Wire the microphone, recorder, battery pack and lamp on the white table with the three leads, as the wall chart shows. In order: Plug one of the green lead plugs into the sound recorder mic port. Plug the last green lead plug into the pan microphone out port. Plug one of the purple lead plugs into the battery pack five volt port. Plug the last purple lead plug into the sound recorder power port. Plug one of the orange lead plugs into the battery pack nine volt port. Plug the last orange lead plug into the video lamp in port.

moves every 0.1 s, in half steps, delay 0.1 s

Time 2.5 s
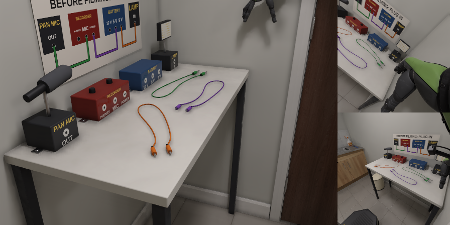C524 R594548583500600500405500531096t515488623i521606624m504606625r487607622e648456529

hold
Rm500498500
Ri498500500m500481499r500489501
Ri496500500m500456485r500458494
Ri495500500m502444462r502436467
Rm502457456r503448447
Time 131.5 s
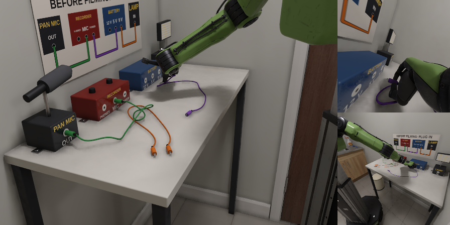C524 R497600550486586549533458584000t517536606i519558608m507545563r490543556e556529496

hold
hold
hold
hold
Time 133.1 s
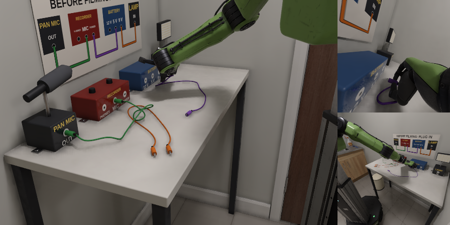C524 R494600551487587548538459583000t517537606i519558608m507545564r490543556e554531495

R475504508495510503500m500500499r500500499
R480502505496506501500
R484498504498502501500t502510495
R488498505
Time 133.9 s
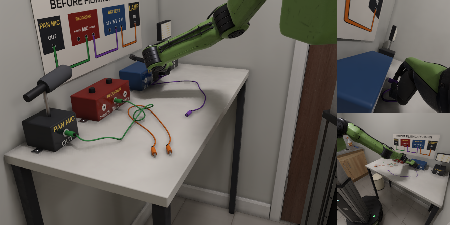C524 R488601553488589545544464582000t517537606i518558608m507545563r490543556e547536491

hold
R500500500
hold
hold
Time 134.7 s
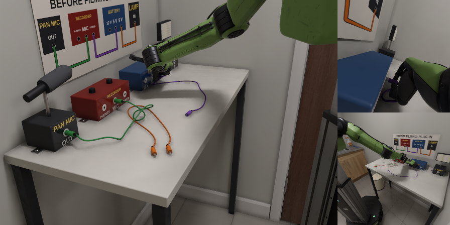C524 R488601553488589545544464582000t517537606i518558608m507545563r490543556e547536491

R495500503498502500500
R493500502
R494498500
R494498500500502502500t502512494i502489494
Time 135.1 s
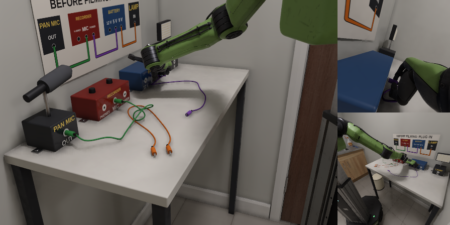C524 R487601554489589544544465582000t517537606i518558608m507545563r490543556e546536491

R491500502498502501500t502514492i503487492
R489500503t502516491i503485491
R489498503t504518489i504483489
R487498503498502501500t504520488i504481488
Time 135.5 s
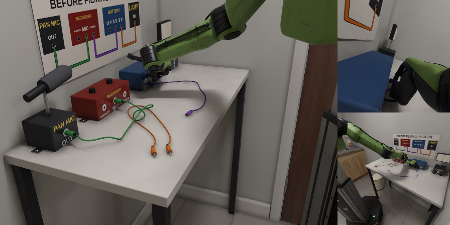C524 R487601554489589543546466582000t516538605i519558607m507545563r490543556e544537490

R485498502t505521486i505479486
R483498504
R483500504498500501500
R483502504498500501500
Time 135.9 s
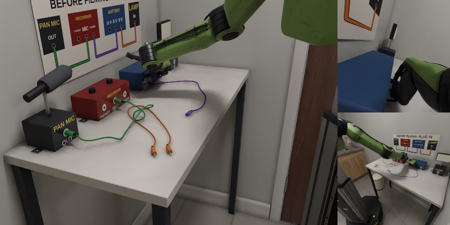C524 R486601554489590542547467582000t515538605i518558607m507545563r490543556e542537489

R481500501498500501500
R485498500
R485496500
R485494500
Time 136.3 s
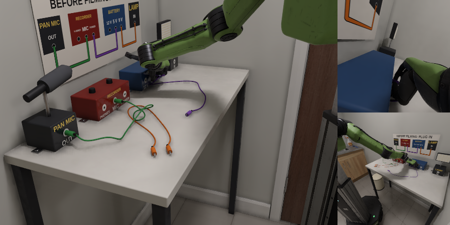C524 R485601555489590542548468582000t515539605i518558607m507545563r490543556e541538489

hold
R485494502
R484494504
R484496504
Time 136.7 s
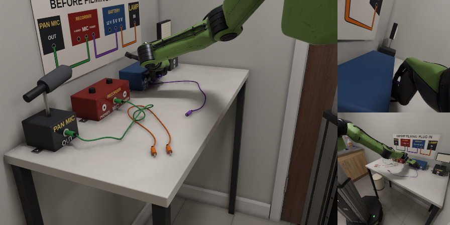C524 R485601555489590542548468582000t514539605i518558608m507545563r490543556e541538489

R484498504498498500500
R484500504
R485498502
R485498502500500502500
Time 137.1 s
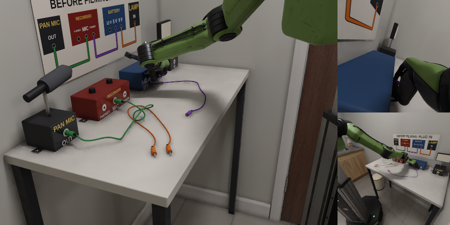C524 R485601555490590542548468582000t514539605i518558608m507545563r490543556e541538488

hold
hold
hold
R492496498502494499500
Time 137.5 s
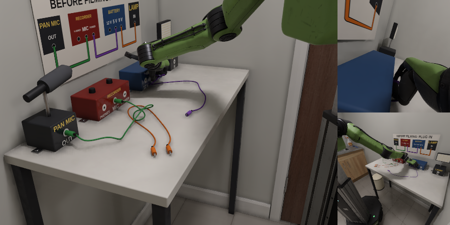C524 R485601555490590542549468581000t514539605i518558608m507545563r490543556e541538488

R500496494504488499500
R503496495504484499500
R505496495504484499500
R503496495502488499500
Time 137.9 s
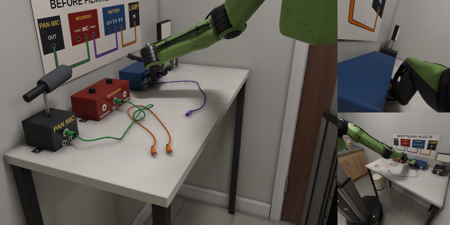C524 R486601555486589544540465585000t516538606i518558608m507545563r490543556e546535491

R501496496t505522485i505478485
hold
hold
hold
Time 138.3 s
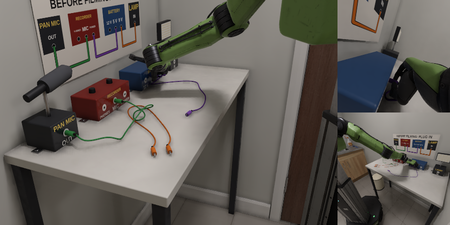C524 R486601555485589543538465585000t517538606i518558608m507545563r490543556e547535492

hold
hold
Rt504520487i505480486r500500501
Rt502509494i502490493m500499504r500498504
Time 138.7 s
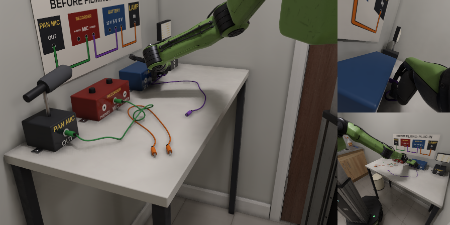C524 R486601555486589543538465585000t517538606i518558608m507545563r490543556e547535492

Rt501496499i500502498m500499509r500498508
Rt500491502i499507500m500500508r500500507
Rt500490503i499508500r500499506
Rt500492502m500500502
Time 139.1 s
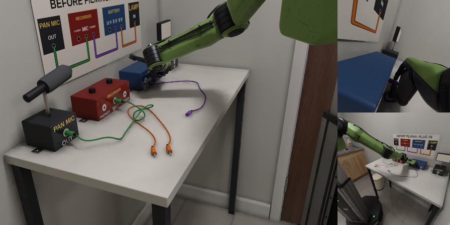C524 R486601554485589544538464585008t517531607i518564608m507544571r490542564e547535492

Rt500497499i500502500m500500502
Rt500500498m500499503
R500494500502502500500t500501499i500499500r500500501
R502484499504502499500
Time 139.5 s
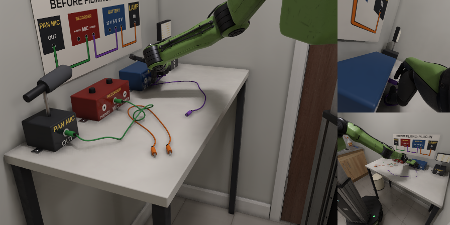C524 R486600554486589544539464585011t517528606i518566608m507544574r490540566e547535492

R505474497507502498500
R509466496509504496500
R518460494514504495500t500498500i500502500
R525456490516502494500
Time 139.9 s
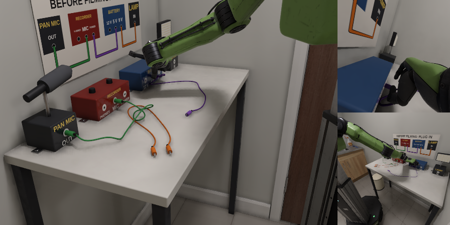C524 R488593554489586550539457581011t517528606i517566608m507543575r490540566e549531494

R528460487516502494500
R524470487512502495500
R515482491507500496500
hold
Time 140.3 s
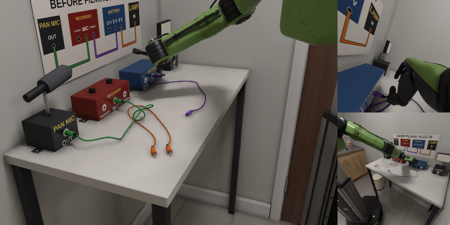C524 R493587552492581558538449577013t517527606i517567608m507543575r490540566e552527497

hold
hold
B497500502
B489500506
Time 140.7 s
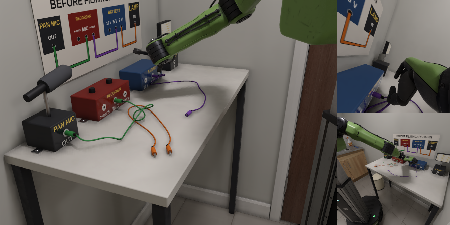C524 R493587552492581558538448577013t517527606i517567608m507543575r490540566e552526498

B476500512
R506498500 B464499518
B453499523
R504498499 B445499526
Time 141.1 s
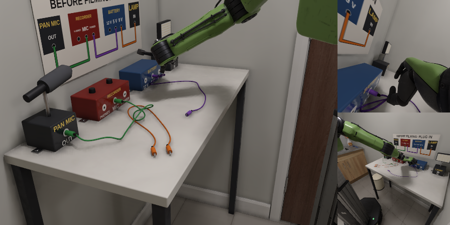C524 R497587550490581558534448578013t517527606i517567608m507543575r490540566e557526498

B439499529
B435498533
B434498534
B436498532
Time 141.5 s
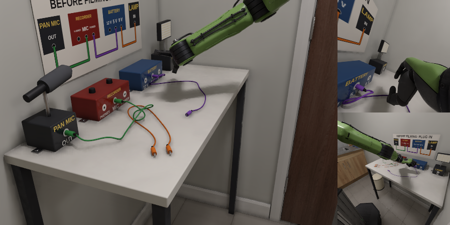C524 R508587548485581557527448581013t517527606i517567608m507543575r490540566e572526502

B441498528
B447499526
B457499521
B468499516
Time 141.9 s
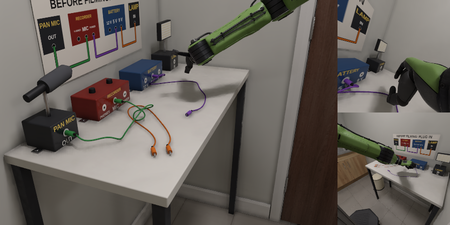C524 R519586547480581555521448583013t517527606i517567608m507543575r490540566e586526506

R498500500 B480500510
hold
hold
R497500497500500500500
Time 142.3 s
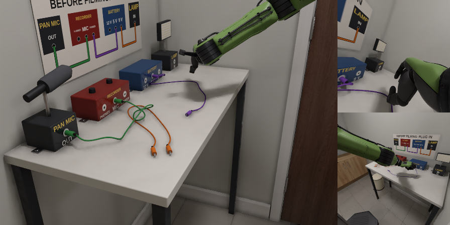C524 R522586547479581555519448584013t517527606i517567608m507543575r490540566e592526508

hold
R502498500
hold
hold
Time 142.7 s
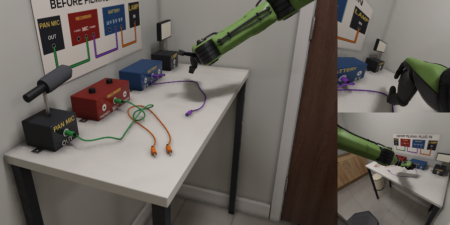C524 R522586547478581555519448584013t517527606i517567608m507543575r490540566e591526508

R499500496500498500500
R501504473499488498500
R503508449496476493500
R504510420492462490500
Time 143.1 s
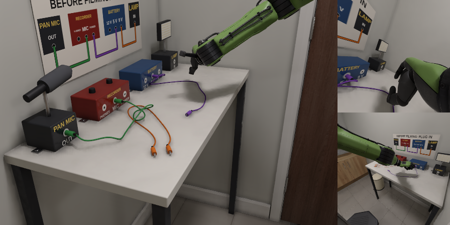C524 R521587541476582552510449586013t517527606i517567608m507543575r490540566e593524510

R503514400487450486500
R503518389483446485500
R503520389481444485500
R503520389477444484500
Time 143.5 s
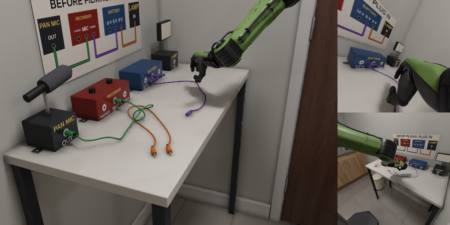C524 R522590519468589531472459587013t517527606i517567608m507543575r490540566e593513514

R501520389475446483500
R501520389473450485500
R503520389470454486500
R503522389467456485500
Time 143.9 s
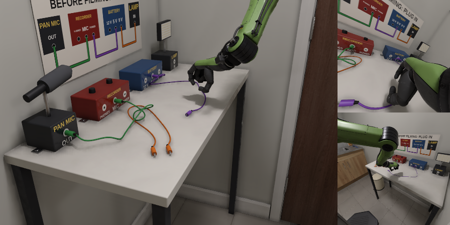C524 R523594497471595506441477577013t517527606i517567608m507543575r490540566e588505515

R504520396464460487500
R504516420468470490500
R501510447477480494500
R498506475488490497500
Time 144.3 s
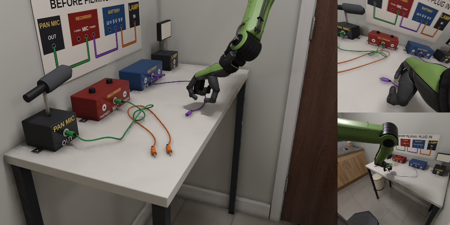C524 R524598477481596478422499562013t517527606i517567608m507543575r490540566e585501514

R498502491
R498500500498500500500
hold
R498500500500500500500
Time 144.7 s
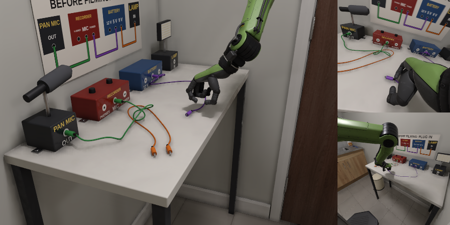C524 R524598475482595474420502560013t517527606i517567608m507543575r490540566e584501514

hold
hold
hold
hold
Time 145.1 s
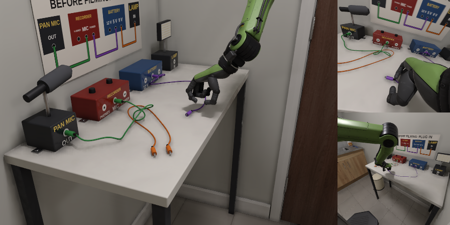C524 R524598475482595474420502560013t517527606i517567608m507543575r490540566e585501514

R496504501498500501500t500508500i501492500
R491510502495498503500t500503500i500498500m500500499r500500499
R484516504493498504500i500499499m500500498r500500498
R480520505492498506500t500501500i500495500m499500500r499500500
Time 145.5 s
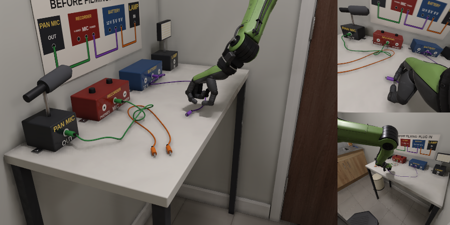C524 R522600475481594470419502559008t517531606i518564608m507543574r490540565e590506515

R479524503492498508500i500495500r500500501
R481524501494496507500t500503500m500500501r500500501
R487520501497498505500t500504500i500496500
R494516499
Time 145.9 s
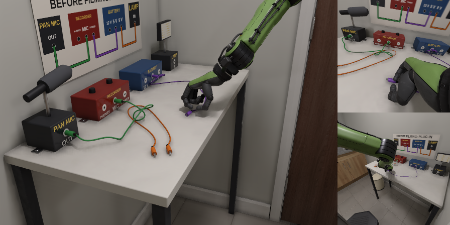C524 R518604476477591466418501557003t517533607i518559608m506543574r490540566e598518514

R497514497500500502500i500498500
R498510500t500502500
R493506502498500501500t500499499i500499500m500500499r500500499
R490504506496500501500m500500498r500500498
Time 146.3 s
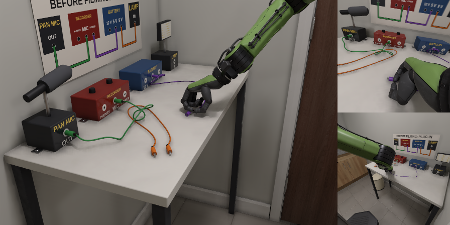C524 R517606476476591465418500557000t517536606i519555606m507543574r490540566e600522512

R488504507496500501500t500499499m500500497r500500497
R487504509498500501500
R487504509497500503500m500500498
R487506509495500503500t500502501i499505503m500500502r500500503
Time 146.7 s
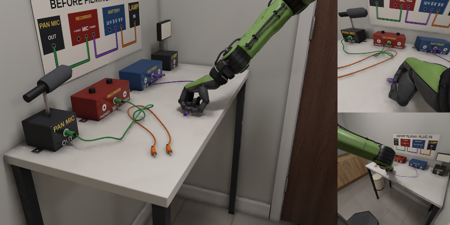C524 R515606477475589463418500557000t517535605i519552605m507543571r490540563e600522512

R490508508
R489508510496502501500i498507504
R489510510495502503500i498507504m500500502
R492512508
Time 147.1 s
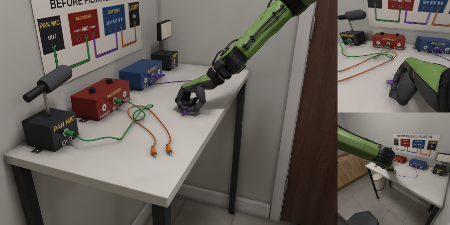C524 R512607478472587460418500557000t517537606i519555605m507543573r490540566e600524511

R497510505498500501500i498507506
hold
Rt500501499i498506505
Rt500502499i499503503m500500498r500500498
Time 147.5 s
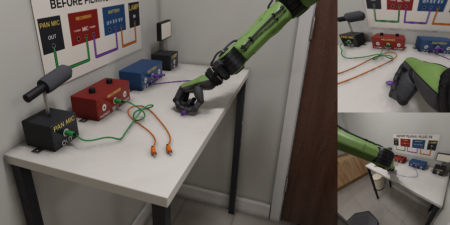C524 R511606478471587459418500557000t517537607i519556605m507543574r490540566e600524511

Ri499502503
Rm500500497r500500497
Ri499502503
Rm500500498
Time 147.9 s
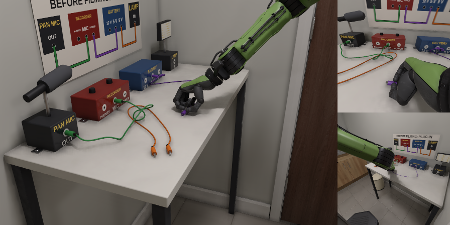C524 R511607478472587459418500557000t517536607i519555604m507543572r490540563e600524511

R506508501502502499500
R512506503505502497500
R510502502
R505496503503500497500
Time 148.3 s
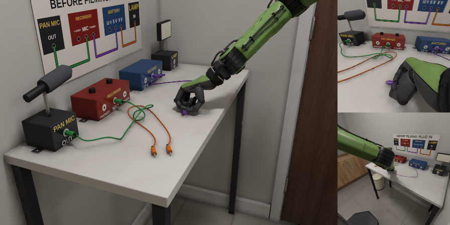C524 R512606478473588461418500557000t517538606i519555604m507543571r490540563e599523512

R503490503t500499500i499504503m499500501
R501486502503502497500t500496500i499505502m499500502r500500502
R500488500t500493501i499505501r500500503
R502494499m500500502
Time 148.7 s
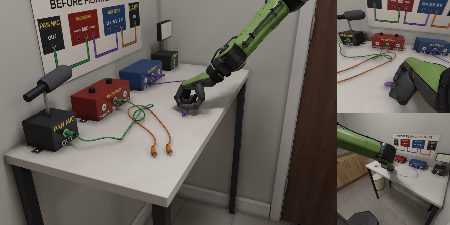C524 R512604479474589463419500558002t517535606i518560608m506543572r490540565e597519513

Rm500500502
Rt500499500
hold
hold
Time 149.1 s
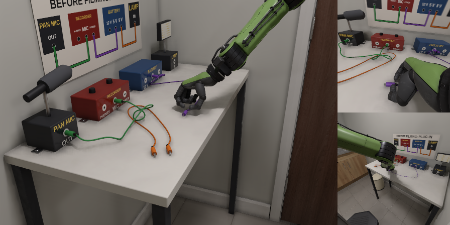C524 R513604479474589463419500558006t517532607i518562608m506543574r490540566e597519513

R500500498500496500500t500505500i500495500
R500500498500492500500
R501500496500488500500
R501500496500486500500i500498500
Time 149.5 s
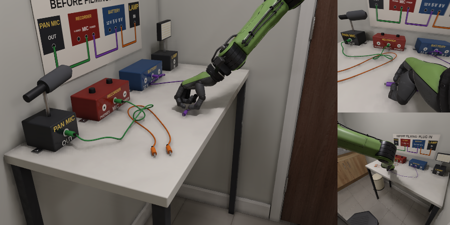C524 R513604478475589462416500555000t517536607i518559608m506543574r490540566e597518513

R501500494500484500500t500498499i500498499m500500499r500500499
R500502494500486500500t500499500i500499500m500501500r500500501
R499506496498490501500t500499499i500498499r500500499
R500510498495494503500m500500499r500500499
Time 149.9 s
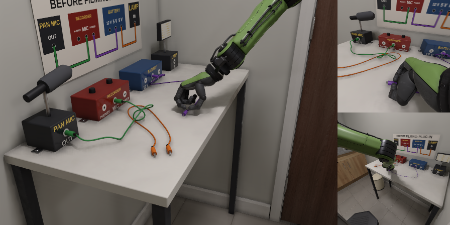C524 R513604477479589459411500546000t517535606i518557608m506543573r490540566e596517514

R500512498495496503500m500500501r500499500
R500510498495498503500t500501500m500500499r500500499
R496508501495500503500m500500501r500500501
R493506504495500503500m500500499r500501499
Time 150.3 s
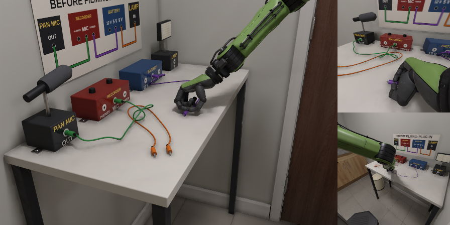C524 R513606477478587455410500543000t517536606i519554605m506543573r490540565e598521513

R491506504493502502500m500500499r500500499
R489506503493502504500m500500498r500500498
R489508503493500504500i499503502m500500502r500500501
R490508506493500504500t500501501i499503503r500500502
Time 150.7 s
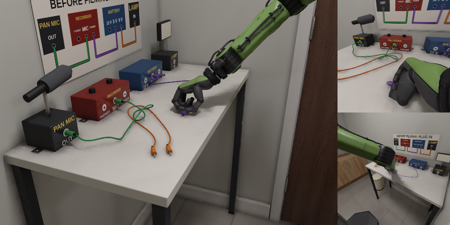C524 R510606477476584451410499544000t517535606i519554605m506543572r490540564e599523511

R490510506493502504500t500502500i499502503m500500502
R488510505493502504500m500500499r500500499
Rt501503498m500500497r500500498
hold
